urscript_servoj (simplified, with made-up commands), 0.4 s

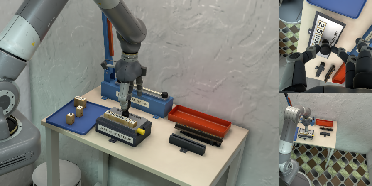R joints -6 35 6 101 -18 52 -37, 607 106 134, 0 0 -100, 80 61 0, 30, tips 0 -28 176, 30 97 176, 0 25 177, -30 96 176. Torso joints 864. Base. Camera -291 -956 903, 59 66 -46, 76 -64 7
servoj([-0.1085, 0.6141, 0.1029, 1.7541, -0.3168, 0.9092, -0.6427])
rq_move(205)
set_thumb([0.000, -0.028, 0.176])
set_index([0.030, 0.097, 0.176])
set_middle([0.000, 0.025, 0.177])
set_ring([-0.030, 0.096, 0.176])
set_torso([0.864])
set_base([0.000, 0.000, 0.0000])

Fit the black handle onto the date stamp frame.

servoj([-0.2333, 0.6077, -0.0618, 1.7630, -0.1767, 0.8982, -0.0470])
rq_move(230)
set_thumb([0.000, -0.018, 0.173])
set_index([0.030, 0.096, 0.176])
set_middle([0.000, 0.011, 0.173])
set_ring([-0.030, 0.095, 0.176])
set_base([0.000, 0.000, 0.0003])
